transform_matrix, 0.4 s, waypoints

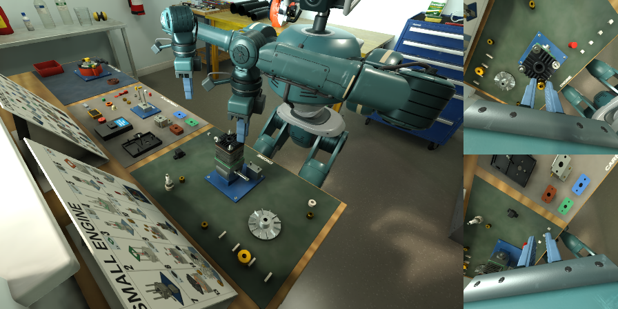R 372 -233 186, 0 0 -100, -73 -69 0, 20. L 417 30 178, 0 0 -100, -92 -39 0, 19. Base. Camera 791 318 528, -56 -49 -67, -67 74 2
right matrix: 0.685 -0.728 -0.004 0.372 -0.728 -0.685 0.004 -0.233 -0.005 0.000 -1.000 0.186; gripper: 0.020
left matrix: 0.394 -0.919 -0.001 0.417 -0.919 -0.394 -0.001 0.030 0.001 0.002 -1.000 0.178; gripper: 0.019
base: 0.000 0.000 0.000

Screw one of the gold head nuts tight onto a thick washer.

right matrix: 0.686 -0.728 -0.003 0.372 -0.728 -0.686 0.004 -0.233 -0.005 0.000 -1.000 0.186
left matrix: 0.378 -0.926 -0.001 0.417 -0.926 -0.378 -0.001 0.030 0.001 0.001 -1.000 0.177; gripper: 0.000
